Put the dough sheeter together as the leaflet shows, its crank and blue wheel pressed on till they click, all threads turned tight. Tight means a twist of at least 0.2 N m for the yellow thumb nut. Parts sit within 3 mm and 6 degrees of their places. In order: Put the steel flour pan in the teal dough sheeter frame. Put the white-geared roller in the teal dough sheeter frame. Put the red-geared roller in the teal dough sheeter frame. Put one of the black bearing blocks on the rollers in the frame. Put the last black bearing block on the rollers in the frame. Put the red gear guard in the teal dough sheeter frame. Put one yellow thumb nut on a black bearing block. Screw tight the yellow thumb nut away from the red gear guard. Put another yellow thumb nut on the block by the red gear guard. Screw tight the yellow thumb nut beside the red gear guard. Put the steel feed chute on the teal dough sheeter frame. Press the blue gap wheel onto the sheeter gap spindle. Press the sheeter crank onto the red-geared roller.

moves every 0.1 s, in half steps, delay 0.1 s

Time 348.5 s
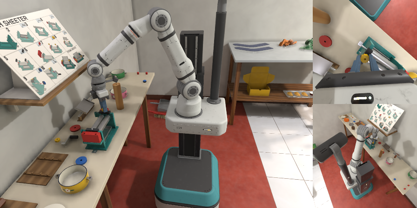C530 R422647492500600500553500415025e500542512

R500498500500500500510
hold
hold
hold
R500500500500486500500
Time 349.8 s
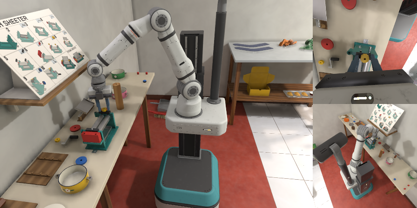C530 R422647492500600500598500520035e500542512

R500500500500372500500
R500500500500372500500
R500500500498374499500
R502498501498374499500
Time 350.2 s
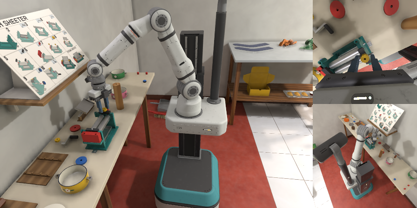C530 R421647492500600500547500588035e500542512

R500500500500374500500
R500500500500372500500
R500500500500372500500
R500500500500372500500
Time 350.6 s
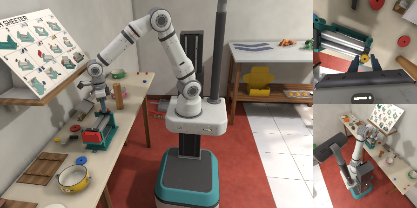C530 R422647492500600500462500593035e500542512

R500500500500374500500
R501500498500372500500
R500500500498372499500
R500500500498372499500
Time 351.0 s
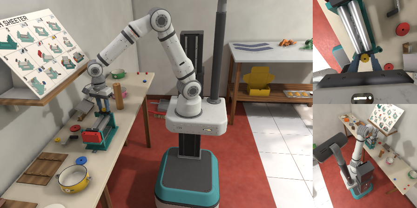C530 R422647492500600500405500530035e500542512

R500500500499374502500
R500500500499374502500
R500500500500372500500
R499500502500372500500
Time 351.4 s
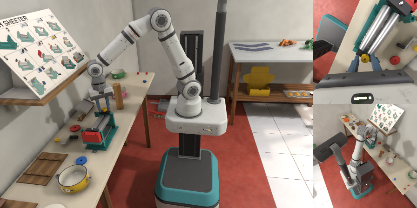C530 R422647492500600500422500438035e500542512

R500500500500372500500
R500498500500388500500
R500500500500432500500
R500500500500474500500
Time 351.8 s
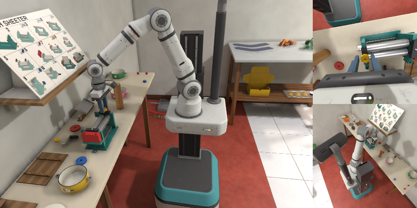C530 R422647492500600500485500401035e500542512

hold
hold
R500500500500500500478
hold
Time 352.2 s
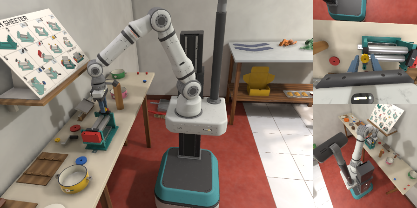C530 R422647492500600500496500400035e500542512

hold
hold
R500500500500502500500
R500500500500536500500
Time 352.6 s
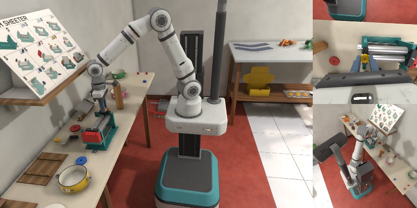C530 R422647492500600500496500400025e500542512

R500500500500582500500
R500500500500614500500
R500500500500624500500
R500500500500626500500
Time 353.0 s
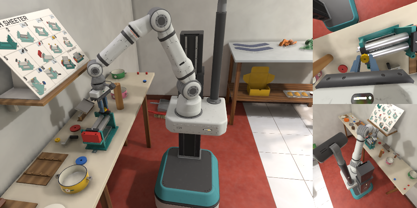C530 R422647492500600500443500418025e500542512

R500500500500628500500
R500500500500628500500
R500500500500626500500
R502500501500626500500
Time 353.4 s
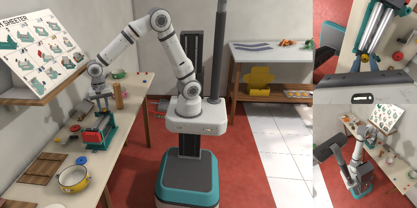C530 R422647492500600500400500491025e500542512

R502500501502626501500
R502500501502626501500
R502500501501626498500
R502500501500628500500
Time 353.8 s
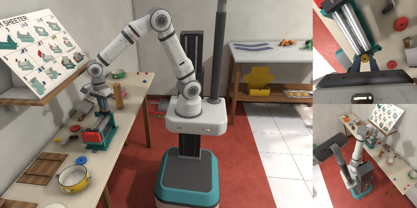C530 R421647492499600500428500570024e500542512

R502500501500628500500
R502500501500626500500
R502500501501626498500
R502498501501626498500
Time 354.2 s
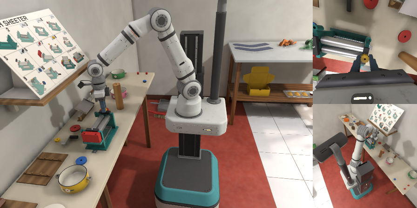C530 R421647492499600500507500600024e500542513

R502498501500628500500
R502498501500626500500
R500498500500626500500
R500498500500626500500
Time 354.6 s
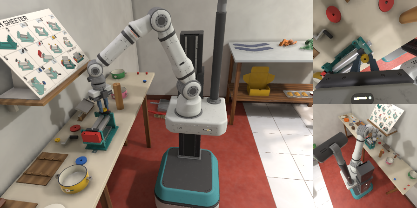C530 R421647492499600500581501559024e500542513

R500498500500626500500
R500498500500610500500
R500498500500584500500
R500498500501566498500
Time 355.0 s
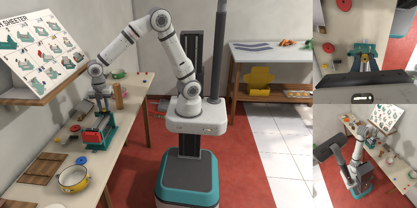C530 R422647492499600500599501483024e500542513

R500498500500562500500
R500498500500546500500
R500498500500524500500
hold
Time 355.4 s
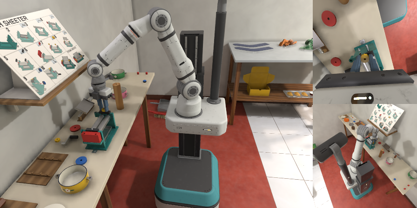C530 R422647492499600500588500452024e500542512

hold
R500498500500502500518
hold
hold
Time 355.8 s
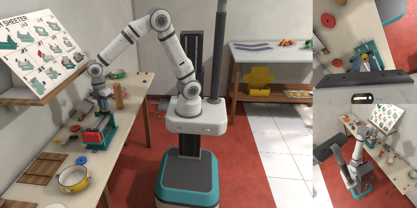C530 R422647492500600500587500450024e500542512

hold
hold
hold
hold
R500492500
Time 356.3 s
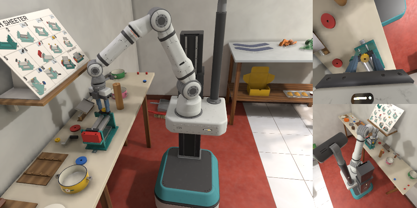C530 R422647492500600500586500449042e500542512

R500480500
R497464497499490502500
R492452491500474503500
R483458483502454507500
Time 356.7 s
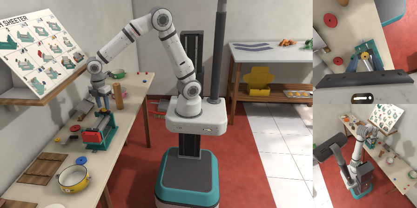C530 R421642492499600500588501453042e502541513

R476476478505436509500
R471494479507426511500
R471502479510422510500
R471508479511422509500
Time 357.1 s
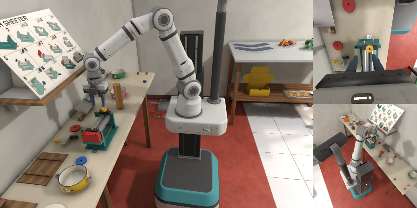C530 R416638487491600503600508502042e502541511

R471510479512422510500
R471510482514422508500
R473512483514422508500
R471514485517424508500
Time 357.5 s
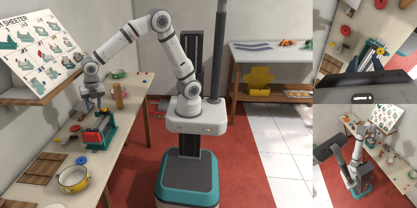C530 R410640483483598505583511554042e499543509

R472516487518424509500
R472514487521424509500
R472516490522424508500
R472516490523424506500
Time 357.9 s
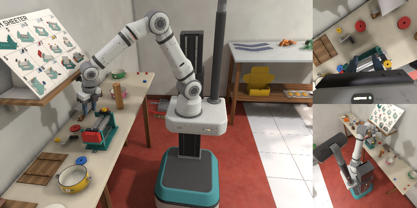C530 R405643481475597507550506587042e498544507

R472518493523426506500
R472518493526426506500
R472518493529426505500
R473516491530426504500
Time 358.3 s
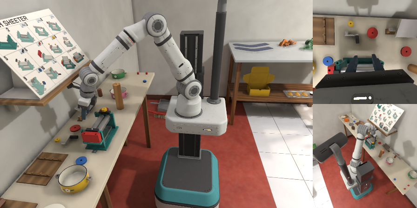C530 R398647479466594510494487599042e494546504

R473518491530428504500
R472518493532428505500
R471518492533428504500
R471518492536430503500
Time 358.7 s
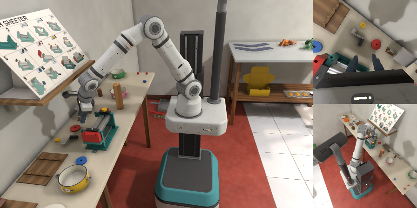C530 R394650478459591511453469583042e491548503

R471518492537430502500
R471516492538430500500
R469516491540432499500
R468516489540432499500
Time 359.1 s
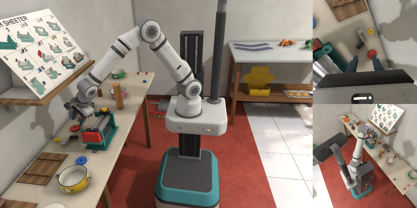C530 R388654476453587513422452541042e487550500

R468518489541432497500
R465516490541434494500
R463518488542434493500
R464518487542434493500
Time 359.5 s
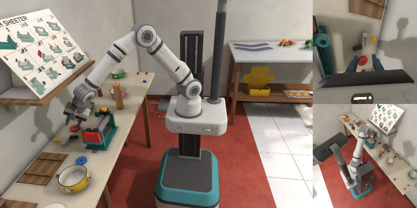C530 R381657474449585515414451488042e482554497

R464518487543434491500
R460516486543436491500
R458516485543436488500
R461514484541438487500
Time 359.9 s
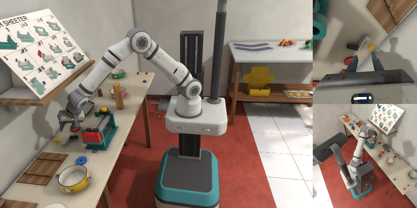C530 R373661471447583517428467439042e476560494

R464514484538442487500
R468512485533450488500
R474510487526460490500
R482506493518472494500
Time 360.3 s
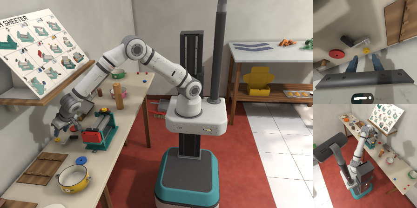C530 R367664468448584518455492411042e471566491

R488504496511482496500
R494500498507490498500
hold
hold
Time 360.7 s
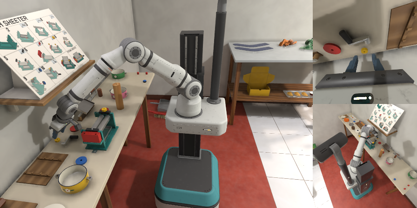C530 R364664467449584519466500406042e468569490

R500500500
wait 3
R495512503
R487524507
R477542510
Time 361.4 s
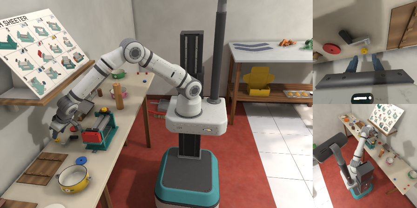C530 R363667468449584519466500406042e467570490

R473548511
R477542510
R482528506
hold
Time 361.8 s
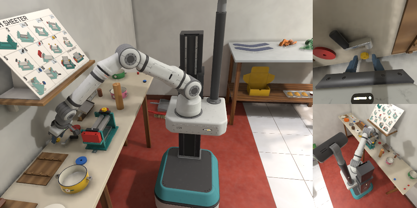C530 R359674469449584519466500406042e463575490

R497504500
hold
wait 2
R500500500498500499472
hold
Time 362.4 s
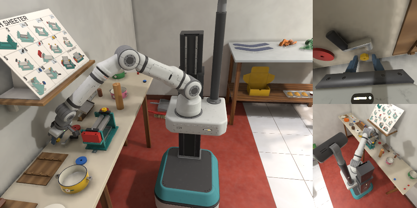C530 R358675469449584519466500406042e462577490

R499500502500500500500
hold
hold
hold
